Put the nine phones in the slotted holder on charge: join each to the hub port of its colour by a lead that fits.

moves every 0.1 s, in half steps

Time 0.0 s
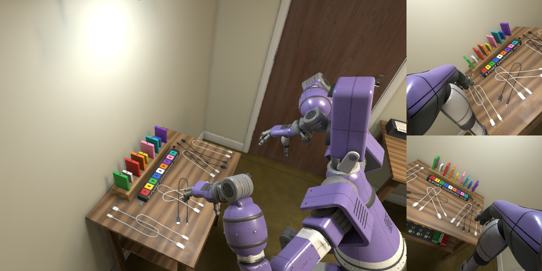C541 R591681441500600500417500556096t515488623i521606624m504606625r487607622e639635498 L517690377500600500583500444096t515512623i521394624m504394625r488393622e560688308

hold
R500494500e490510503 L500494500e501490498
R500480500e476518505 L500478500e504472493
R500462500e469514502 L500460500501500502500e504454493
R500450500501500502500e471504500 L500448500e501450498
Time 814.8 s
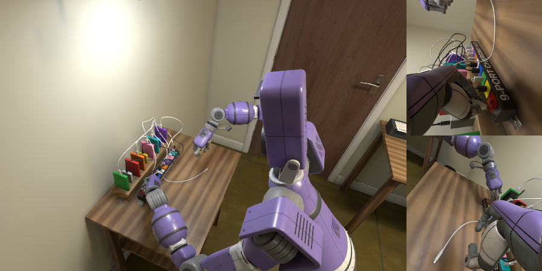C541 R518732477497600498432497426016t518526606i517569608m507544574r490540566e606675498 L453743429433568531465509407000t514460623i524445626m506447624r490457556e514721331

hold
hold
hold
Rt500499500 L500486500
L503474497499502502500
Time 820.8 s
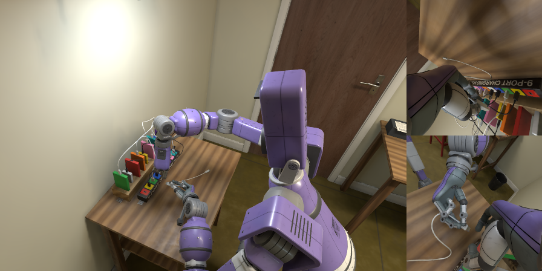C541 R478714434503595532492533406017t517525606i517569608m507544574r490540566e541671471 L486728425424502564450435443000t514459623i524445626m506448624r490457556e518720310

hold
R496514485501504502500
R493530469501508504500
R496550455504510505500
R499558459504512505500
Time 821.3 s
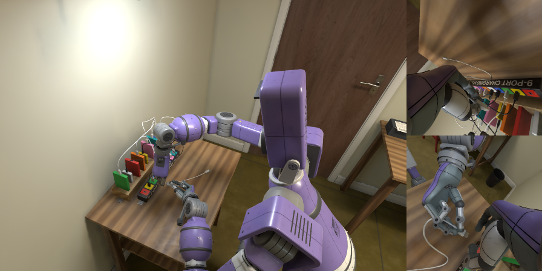C541 R477721427503594534486534407017t517525606i517569608m507544574r490540566e540674469 L486728425424502564450435443000t514459623i524445626m506448624r490457556e518720310

R506558476e504522499
R512546499
R515534508 L500500500
R515526508t500503500i500497500
R509514504500500500500t500505500i500495500
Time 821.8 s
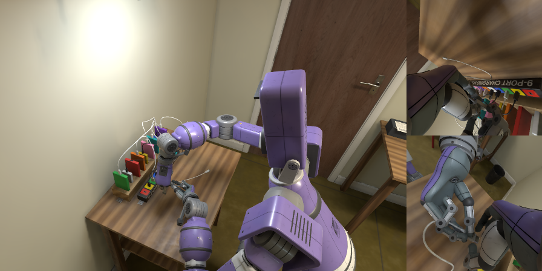C541 R480731427502594534483534407015t518526606i517567608m507544574r490540566e542679470 L486728425424502564450435443000t514459623i524445626m506448624r490457556e518720310

hold
R500500500t500503500i501495500
Ri501495500
Rt500502500i501495500
Rt500502500i500501500
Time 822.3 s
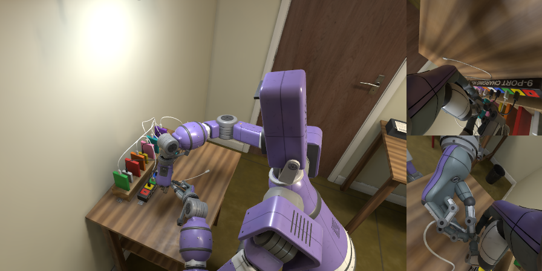C541 R480731427502594534483534408007t518531606i518561608m507544574r490540566e543679471 L486728425424502564450435443000t514459623i524445626m506449624r490457556e518720310

Rt500503500
Rt500503500
Rt500504500
hold
Rt500500499i500497499
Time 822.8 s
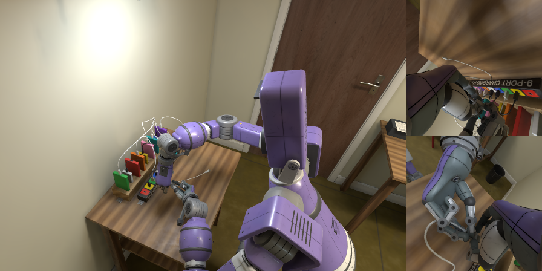C541 R480731427503594534483534408004t517535607i518564608m507544574r490540566e543679471 L486728425424502564450435443000t514459623i524445626m506449624r490457556e518720310

Rt501504497i501493497m500500498r500500498
Rt501509494i502489494m500500497r500500497
Rt501511494i502489494m500500497
Ri502489494m500500497r500500497
Rm500500497r500500497
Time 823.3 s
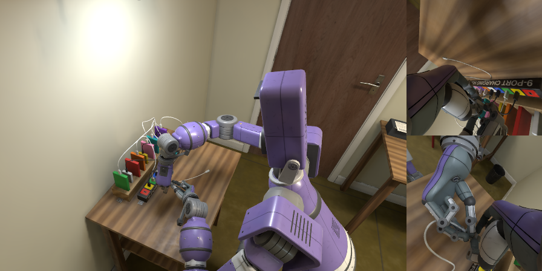C541 R480731427503594534483534408003t518535606i518562607m507544570r490540562e543679471 L486728425424502564450435443000t514459623i524445626m506449624r490457556e518720310

Rm500500497
Rm500500497r500500497
hold
Rm500500497r500501497 Lt502495498i499503498m501497500r500501502
Lt501510501i501490500m501485502r500503506
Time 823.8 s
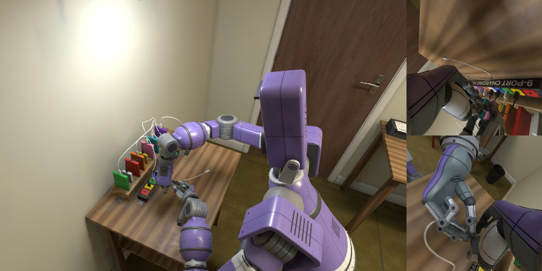C541 R480731427503594534483534408003t518535606i518562607m507544565r490541558e543679471 L486728425424502564450435443000t514460623i524443626m506447624r490457557e518720310

Lt501521501i501484500m501479502r500502506
Rm500501498r500501498 Lt501523501i500483500m500479501r500501506
Lt500515500i499488499m500489500r500501506
Lt500506500i499495500
Li500498500r500500502
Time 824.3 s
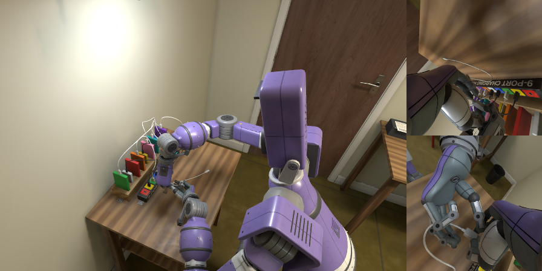C541 R480731427502594534483534408004t518535606i518562607m507545563r490542556e543679471 L486728425424502564450435443040t515479624i524425625m507425625r490460566e518720310

Lt501504501
Lt501505501
hold
hold
Lt501506500
hold
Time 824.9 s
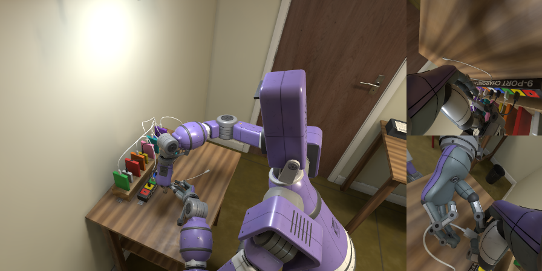C541 R480731427503594534483534408004t518535606i518562607m507545563r490542556e543679471 L486728425424502564450435443040t515480624i524425625m507425625r490460566e518720310

hold
Lt501506501
Lt501506501
hold
L499500498t501507501
L506498492
L514498484
L519500478
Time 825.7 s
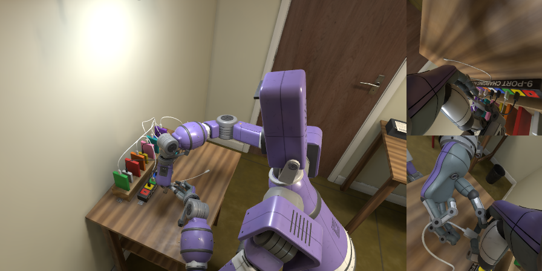C541 R480731427503594534483534408004t518535606i518562607m507545563r490542556e543679471 L487728423424502564450435443046t516486625i524425625m507425625r490460566e518720308

L523502477t500497500
L524502475t499495499
L527502470
L528504465
L527504463
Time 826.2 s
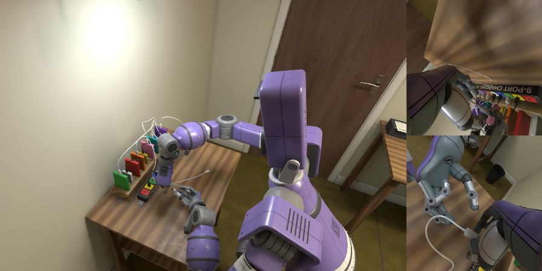C541 R480731427503594534483534408004t518535606i518562607m507545563r490542556e543679471 L493729416424502564450435443042t515482624i524425625m507425625r490460566e523720301

L527504463
L524504468
L515502481
hold
hold
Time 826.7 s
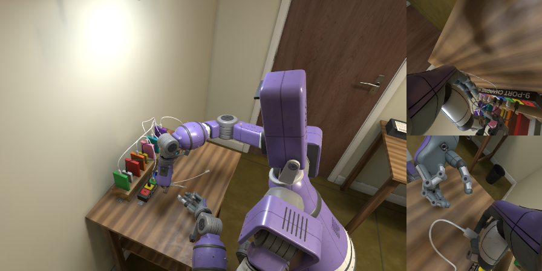C541 R480731427502594534483534408004t518535606i518562607m507545563r490542556e543679471 L498729410424502564450435443042t515482624i524425625m507425625r490460566e527719294

hold
hold
R500500500499496498500 L497504503498504509500t500498500i500503500m500503500
R501500498497492497500 L493506504495508520500t500492500i500508500m500508500
R501500498496488495500 L488510508491514534500t500495500i500505500m500505500
R501500498496488495500 L486512508487516543500t500494499m500503499r500500499
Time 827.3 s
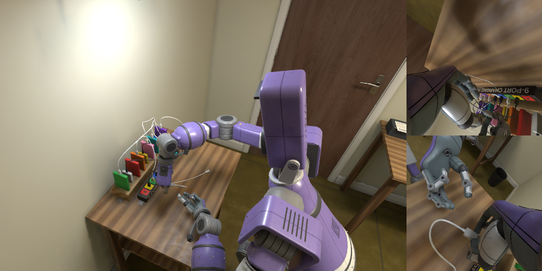C541 R481731426503594533488533406004t518535606i518562607m507545563r490542556e542679470 L497730411427495568456427448031t515477624i524431625m507431625r490460566e526718294

L482512509485520552500t500499500i500502500m500502500r499500500
L482512509486522554500t500497500i500505500m500504500r500500501
L480512512485522552500r500500501
L482512511487520549500t500497500m500503500
L486508508489516541500i500502500
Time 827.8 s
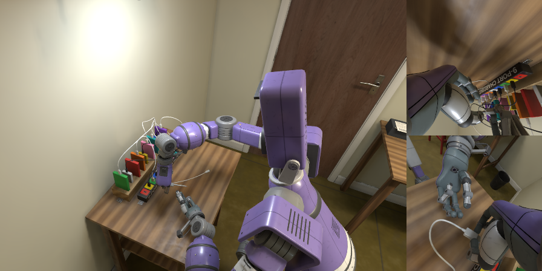C541 R481731426503595532491532406004t518535606i518562607m507545563r490542556e542679469 L493732414448475582486408463023t515473624i524435625m507435625r490460566e521715295

L491506505492512529500t501490497i499506498m500505498r500500498
L494502502t500501500i500501500m499500500r500500499
L498502501499502504500t500494499i499503499m500503499r500500499
Lt499504502i500497501m500498501r500500501
Lt500497500i500501500m500502500r500500501
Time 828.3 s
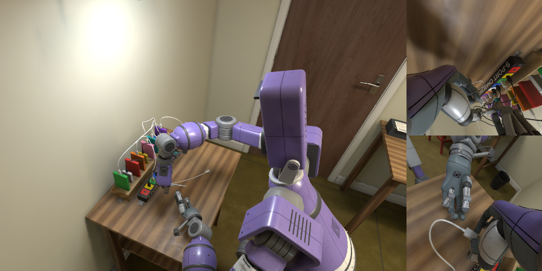C541 R481731426503595532491532406004t518535606i518562607m507545563r490542556e542679469 L492733415456472585497406467015t515468623i523439625m506438624r490460565e519714295

L499498502t500503501i501497501m500498501
L489494513498500499500
L480488524495500497500e475494524
L477486527
L478490527
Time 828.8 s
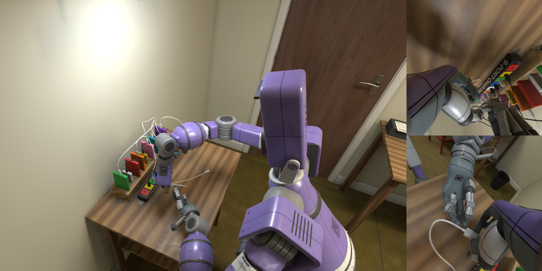C541 R481731426503595532491532406004t518535606i518562607m507545563r490542556e542679469 L489731419456474586496405469020t515471624i524436626m506436625r490460566e516713299

R502502499 L478492527
L480492524t500497500i500503500m500503500
L487496514t500495500i500506500m500505500
L495498505t500495500m500505500
Lt500495500i500506500m500505500
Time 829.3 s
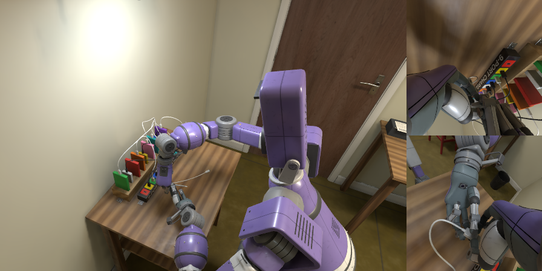C541 R481731426503595532491532406004t518535606i518562607m507545563r490542556e542679469 L485730424456474586496405469011t515467624i524441626m506440625r490460566e512712303

Lt500496500i500506500m500505500
Lt500496500i500506500m500505500
Lt500499500i499501499m500503500
R500500500 Lt501487495i498508497m500505497r500500499
Lt503474488i496514494m499511493r500500497
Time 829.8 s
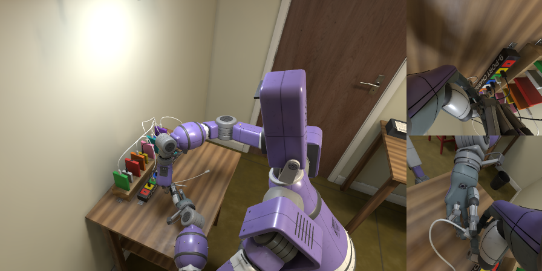C541 R481731426503595532491532406004t518535606i518562607m507545563r490542556e542679469 L485730424456474586496405469004t515464625i524444626m507444626r490460566e512712303

Lt504465481i496519491m498516490
Lt504467483r500500497
Li498519491r500500497
Lt505467483
Lr500500497
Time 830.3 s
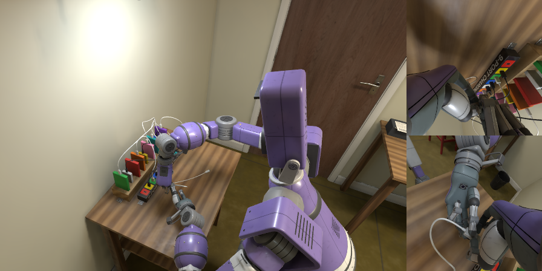C541 R481731426503595532491532406004t518535606i518562607m507545563r490542556e542679469 L485730424456474586496405469002t514463624i518446625m508446624r490460561e512712303

hold
Lr500499497
hold
hold
Lt504473488i502515494m497511494r500499499
Lt501491497i501505498m499504498r500501500
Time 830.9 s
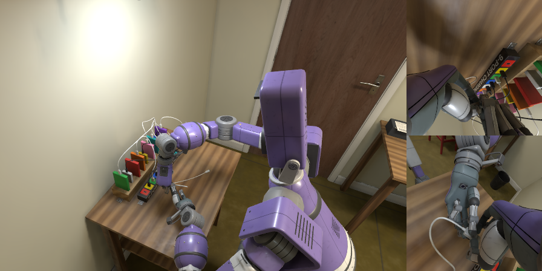C541 R481731426503595532491532406004t518535606i518562607m507545563r490542556e542679470 L485730424456474586496405469002t514463624i521445626m507445624r490458557e512712303

Lt500501500i499500500m501500500r500501501
Lt500502500i497499500m501499500
Li498499500m501498500
Lt500501500i499498500m501498500
Lt500505500i500494500m501494500r500500502
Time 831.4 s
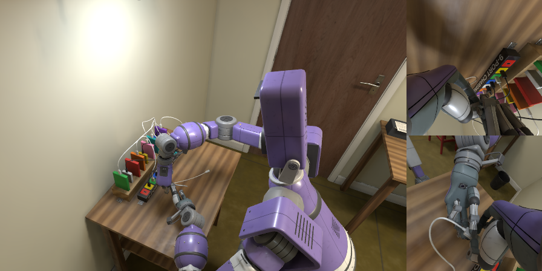C541 R481731426503595532491532406004t518535606i518562607m507545563r490542556e542679469 L485730424456474586496405469008t515466624i519444626m508443624r490459558e512712303

Lt500508500i501492500m500492501r500500505
Lt500506500i502492500r500500505
Lt500502500i503495500r500500505
Li503497500m499499500
hold
Li502499500r500500501
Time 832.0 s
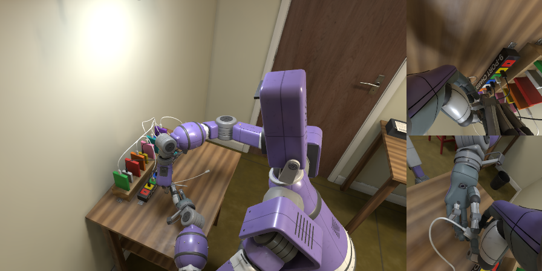C541 R481731426503595532491532406004t518535606i518562607m507545563r490542556e542679469 L485730424456474586496405469022t515472624i523435625m507435625r490460566e512712303

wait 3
L501500498
L509504489
L517506479
Rt500510495i502488493r500501500 L522508473
L522508473
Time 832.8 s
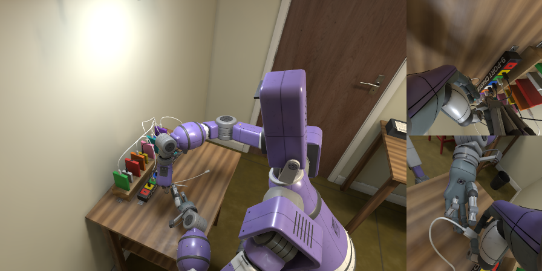C541 R481731426503595532491532406004t518535606i518562607m507545563r490542556e542679469 L488731420456474586496405469022t515472624i524435625m507435625r490460566e515712300

L514504484
hold
hold
hold
L499498504500502494500t501497500i500501500m500501500
L496494509501504487500t501492498i499504499m499504499r500500498
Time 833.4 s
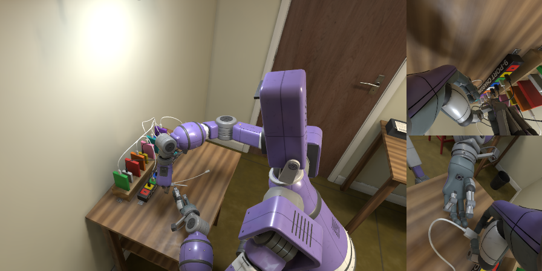C541 R481731426503595532491532406004t517535606i518562607m507545563r490543556e542679469 L490731418456475586494405469021t515471624i524435625m507435625r490460566e516712298

L490492515501504487500t500499500i500501500m500501500r500500501
L483494521t500502500r500500501
L482494524499502498500
L483494521t500499500i500502500m500502500
L489496513t500497500i500505500m500505500
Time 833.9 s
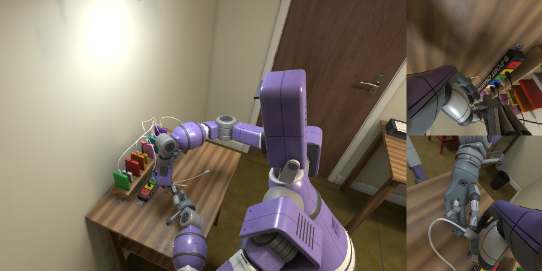C541 R481731426503595532491532406004t517535606i518562607m507545563r490543556e542679469 L486730423456477587488406469018t515470624i524436625m507437625r490460566e510709302

hold
Lt500497500i500505500m500505500
Lt500497500i500505500m500505500
Li500505500m500505500
Lt500497500i500505500m500505500
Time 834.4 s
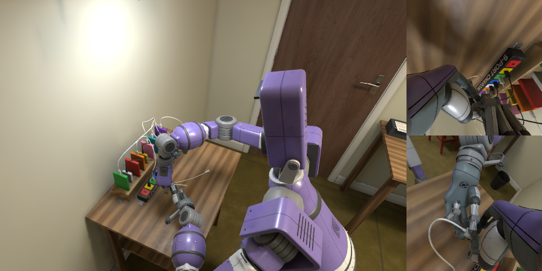C541 R481731426503595532491532406004t517535606i518562607m507545563r490543556e542679469 L486730424456477587488406469006t515465624i524444626m507444626r490460566e510709303

Lt500501500i500501500m500501500
Lt501487496i498506498m499506497r500500498
Lt503474489i497512494m499512493r500500497
Lt504466483i496517492m498516490
Lr500500497
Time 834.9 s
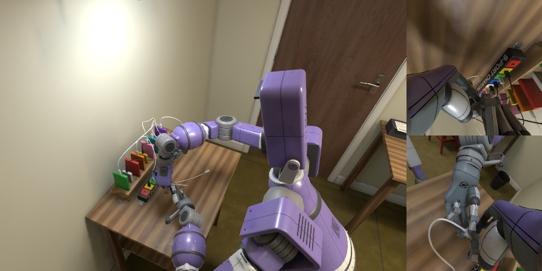C541 R481731426503595532491532406004t517535606i518562607m507545563r490543556e542679469 L486729424456477587488406469002t516463623i523446625m508446625r490460564e510709303

Lt504467484i496517492m497517491r500500497
Lt504468484
Li499518492r500500497
hold
hold
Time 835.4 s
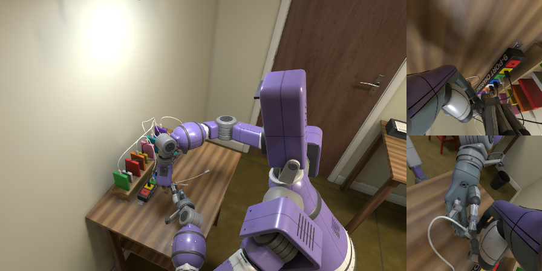C541 R481731426503595532491533406004t517535606i518561607m507545563r490543556e542679469 L486729424456477587488406469002t516463624i520446625m505447625r490459560e510709303

Lt503467483i498517492m500515491r500499497
hold
hold
Lt503465482i491516493m499517490r500499499
hold
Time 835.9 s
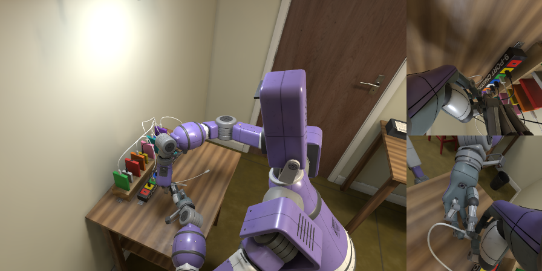C541 R481731426503595532491532406004t516535606i518562607m507545563r490543556e542679469 L486730424457477587488406469000t518463624i529448625m506447625r490458556e510709303

hold
L500500500500500500500
hold
Rt503510495
hold
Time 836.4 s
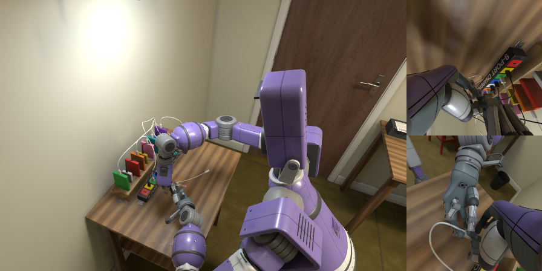C541 R481731426503595532491532406004t517535606i518562607m507545563r490543556e542679469 L486730424457477587488406469000t518462623i529447626m505448625r490458556e510709303

L500500500
hold
hold
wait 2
Lt501469485i491516493m500515492
Lt499483493i493507496m501505496r500501503
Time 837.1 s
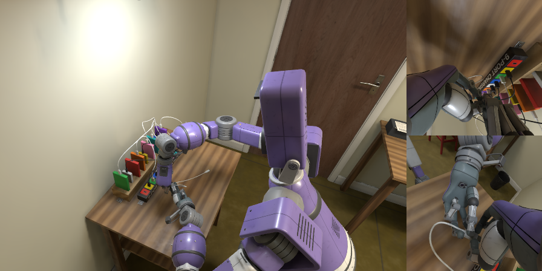C541 R481731426503595532491532406004t517535606i518562607m507545563r490543556e542679469 L486730424457477587488406469000t518461623i529447626m505448625r490458556e510710303

Lt498502500i495493500m501492500r500501505
Lt497510501i497487501m501487501r500503507
Lt497512501i499490499m501487501r500502507
Lt498510501i499493499m501490501r500500505
Lt499504500i499499499m500497500
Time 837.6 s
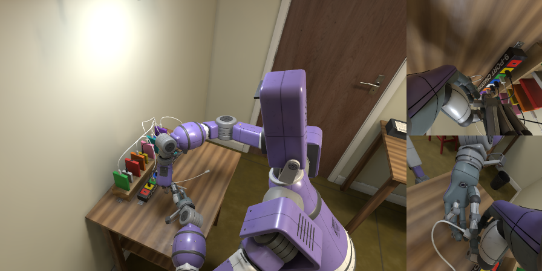C541 R481731426503595532491532406004t519534606i518561607m507545563r490543556e542679469 L486730424457477587488406469024t515472624i524434625m507432625r490460566e510709303

Lm500501500
Lt500499500
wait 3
L503502495
L509504481
L515506471500498500500
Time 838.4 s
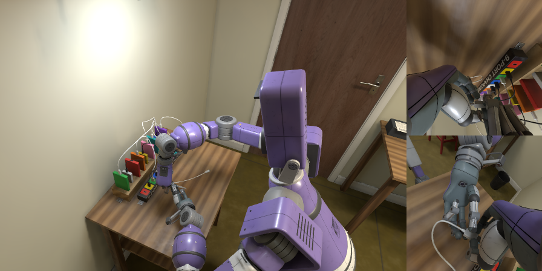C541 R481731426503595532491532406004t519534606i518561607m507545563r490543556e542679469 L487730423457477587488406469022t515472624i524434625m507434625r490459566e510709302

L520506469
L518504476
L511502487
hold
Rt499511494i502489494
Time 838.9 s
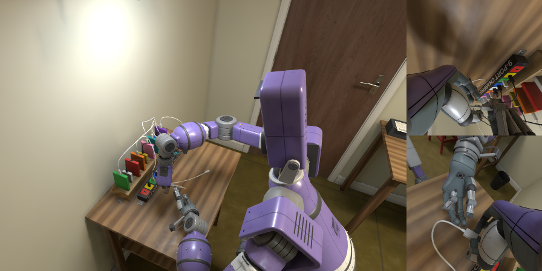C541 R481731426503595532491532406004t519534606i518561607m507545563r490543556e542679469 L490731418456477587488406469022t515472624i524435625m507434625r490459566e514710297

hold
L498502501501502504500t500499500m500501500
L497504503501502510500t501491498i499504499m499505498r500500499
L495508504502502520500t500499500i499500500m500501500r500501500
L491510505503502526500t501491497i499504499m500505498r500500498
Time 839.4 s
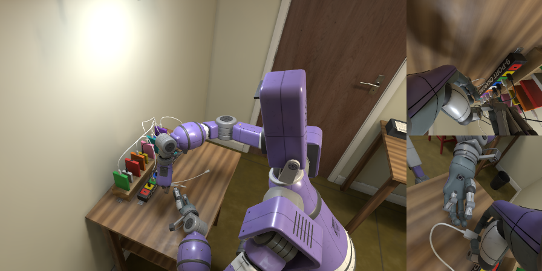C541 R481731426503595532491532406004t517535606i518562607m507545563r490543556e542679469 L490731418459473587495405469015t515467623i523437625m506437624r490460566e515711297

L488508508503502526500t500504501i501499501m500498501r500500501
L484500517503502518500r500500501
L484494523r500500501
L482490524501500502500
L487492520t500496500i500505500m500505500
